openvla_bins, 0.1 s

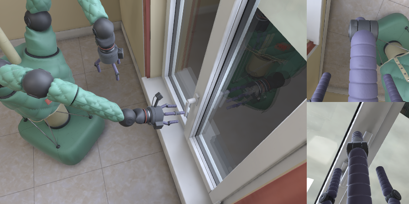R 111 52 1040, 91 -5 41, -41 12 91, 70. L -192 -143 1062, -2 55 84, -47 73 -49, 102. Camera 1644, 1 -55 -83

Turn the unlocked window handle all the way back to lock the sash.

127 128 127 128 128 128 174 128 128 128 128 128 128 255
